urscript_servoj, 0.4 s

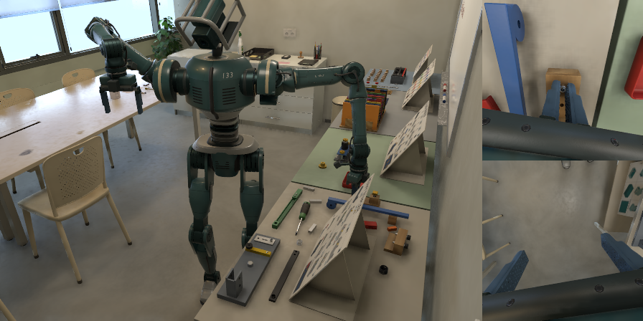R joints -20 138 36 107 -45 84 -142, 389 -253 485, 0 0 -100, 0 100 0, 110. L joints 44 102 -108 96 -84 26 -127, 143 585 43, 0 1 -100, -89 45 0, 10. Torso joints 495. Base. Camera 1547 382 925, -87 -17 -46, -18 98 -3
servoj([-0.3426, 2.4076, 0.6370, 1.8626, -0.7896, 1.4700, -2.4743]) # right
rq_move(0) # right
servoj([0.7600, 1.7766, -1.8798, 1.6773, -1.4726, 0.4576, -2.2212]) # left
rq_move(233) # left
set_torso([0.495])
set_base([0.000, 0.000, 0.0000])

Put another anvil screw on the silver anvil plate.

servoj([-0.3437, 2.4078, 0.6369, 1.8615, -0.7897, 1.4699, -2.4751]) # right
servoj([0.7623, 1.8709, -1.7534, 1.8266, -1.5790, 0.5910, -2.2076]) # left
rq_move(255) # left
set_base([0.000, 0.000, -0.0001])
